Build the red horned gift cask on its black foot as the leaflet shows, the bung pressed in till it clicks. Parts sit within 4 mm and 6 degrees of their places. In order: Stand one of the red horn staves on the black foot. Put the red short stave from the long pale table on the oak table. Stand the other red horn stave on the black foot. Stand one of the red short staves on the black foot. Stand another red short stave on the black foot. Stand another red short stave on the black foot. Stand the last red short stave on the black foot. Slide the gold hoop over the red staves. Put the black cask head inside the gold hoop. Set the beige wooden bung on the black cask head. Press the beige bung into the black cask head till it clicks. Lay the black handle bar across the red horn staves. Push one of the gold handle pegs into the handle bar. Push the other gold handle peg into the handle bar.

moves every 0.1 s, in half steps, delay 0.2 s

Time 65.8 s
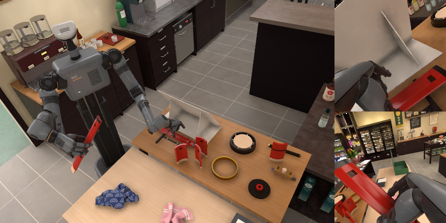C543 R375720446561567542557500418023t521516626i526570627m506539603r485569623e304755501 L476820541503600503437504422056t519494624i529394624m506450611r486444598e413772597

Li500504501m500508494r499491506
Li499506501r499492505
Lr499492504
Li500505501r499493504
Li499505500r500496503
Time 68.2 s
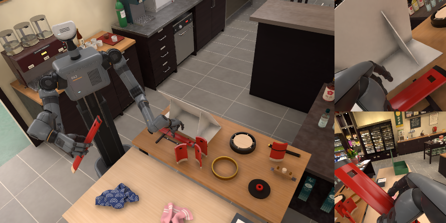C543 R375720446561567542557500418023t521516626i526570627m506539603r485569623e304755501 L477820541503600503437504422041t516495624i527411625m506464601r484412621e413772597

L500548500501500497500
L501550502
L501540502
L498532501
L498524501
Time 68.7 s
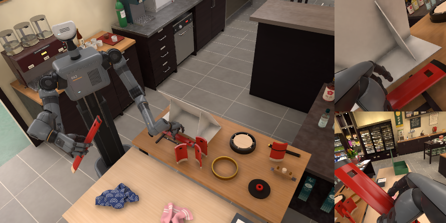C543 R375720446561567542557500418023t521516626i526570627m506539603r485569623e304755501 L477828541504600504438506422041t516495624i527411625m506464601r484411621e412771596

L501514502
hold
L500500500
Lm500499500
hold
L500502500m500498501
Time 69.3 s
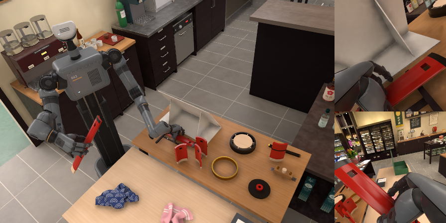C543 R375720446561567542557500418023t521516626i526570627m506539603r485569623e304755501 L477834542504600504438506422041t516495624i527411625m506464600r484411621e411771595

L500504500
Lt501499500
Lm500499502
Lm500500503
Lm500501503
Lt501489500i499506500m500501502r501508500
L500506500t500486500i499512500m500500501r501511500
L500506500i499506502m500499499r501508502
Li499506502m500498499r501507502
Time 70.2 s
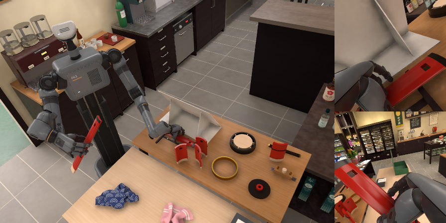C543 R375720446561567542557500418023t521516626i526570627m506539603r485569623e304755501 L477834542504600504437506422039t517494624i527412625m506464602r484412621e411771595

Lt499495500i499506501m500498498r501508501
Lt499493499i499510500m500498499r501510500
Lt499491499i499511499m500499500r501510499
Lt499490499i499510499m500500503r501511499
Lt500489498i499512498
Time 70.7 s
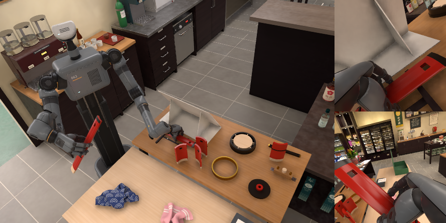C543 R375720446561567542557500418023t521516626i526570627m506539603r485569623e304755501 L477834542504600504437506422021t517481624i526425627m506463598r485426623e411771595

Lt501488498i499512498m500500504r501510498
hold
hold
L497484499
L497466497
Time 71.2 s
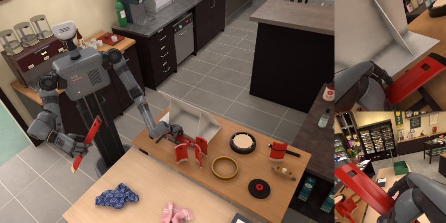C543 R375720446561567542557500418023t521516626i526570627m506539603r485569623e304755501 L477834542504600504437506422019t516482624i526429627m506465599r485429623e412771595

L497448497
L495438497498500501500
L495430497496502501500
L494426495491506499500e506504519
L489432493482512497500e499512536
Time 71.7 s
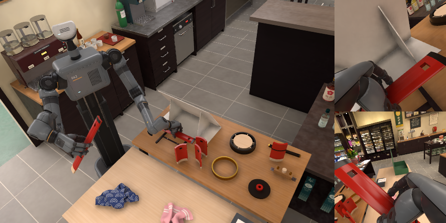C543 R375721446561567542557500418023t521516626i526570627m506539603r485569623e304755501 L476824541504600503437505422019t517483624i526429627m506465600r485430623e411772597

L484442495472518496500
L480442496467520494500
L480440496466522492500
L477436495468522491500
L477436495467522489500
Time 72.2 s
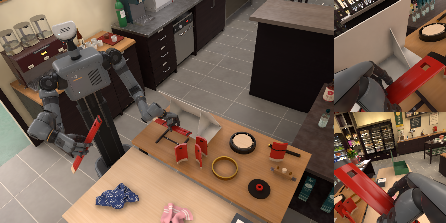C543 R375720446561567543557500418023t521516626i526570627m506539603r485569623e304755501 L472804538507597478426490433019t517483624i526429627m506465600r485430623e409776607

L477434493469524489500e485508551
L477432493469524489500
L477430493471526486500
L475428493472526486500
L476426491474528485500
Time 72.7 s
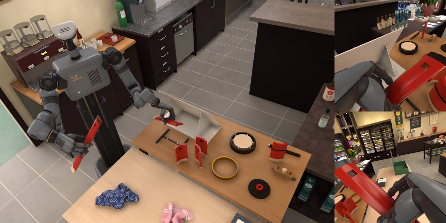C543 R375720446561567543557500418023t521516626i526570627m506539603r485569623e304755501 L466785535508585448412481456019t517483624i526429627m506465600r485430623e404779620

L480426490474530485500e501496535
L481426487476530484500e510494531
L481424487481532485500e514494523
L485424486483534485500e521492514
L488426483484534484500e530488509
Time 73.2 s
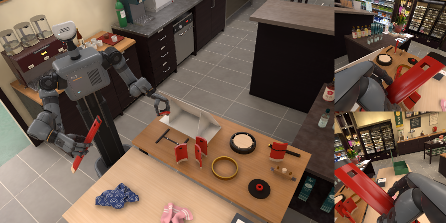C543 R375721446561567543557500418023t521516626i526570627m506539603r485569623e304755501 L460764531501570428402488487019t517483624i526430627m506465600r485430623e402779630

L493428479489536485500
L497432478494538487500
L501436477496540489500
L505440475497540490500
L509446476500540494500
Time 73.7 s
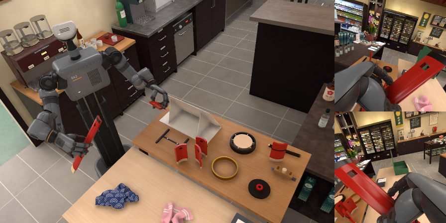C543 R375720446561567542557500418023t521516626i526570627m506539603r485569623e304756501 L457744525484563424402502522019t517483624i526430627m506465600r485430623e412775631

L511450476503540495500
L515456474505540496500
L517462474506540498500
L519466473506540500500
L521468474507538502500
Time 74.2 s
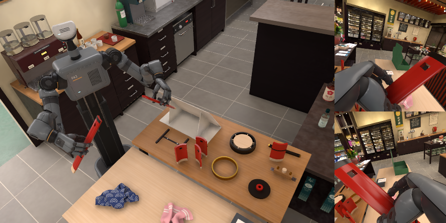C543 R375720446561567542557500418023t521516626i526570627m506539603r485569623e304756501 L459730518459565436419506558019t517483624i526430627m506465600r485430623e430765624

L523472474508536504500
L525474471508532504500
L527476466503518503500
L528476464
L518486478499500498500
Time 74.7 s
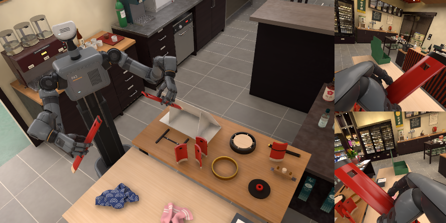C543 R375720446561567542557500418023t521516626i526570627m506539603r485569623e304756501 L464723512440567456441500581019t517483624i526430627m506465600r485430623e443751612

hold
hold
L499498503
B500500501
B499500505
